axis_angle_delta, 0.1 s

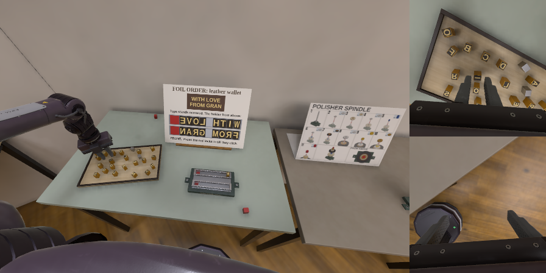R 223 -639 86, 0 0 -100, -39 -92 0, 110. L 429 535 71, 1 0 -100, 63 -78 0, 24. Base. Head 11 49. Camera 130 16 656, 64 13 -75, 20 -98 0

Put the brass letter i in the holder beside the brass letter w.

right position: 0.0 0.0 0.0
left position: 0.0 0.0 -0.4; rotation: -0.23 0.97 0.03 0.3
base: 0.0 0.0 0.0
head: -0.2 0.0
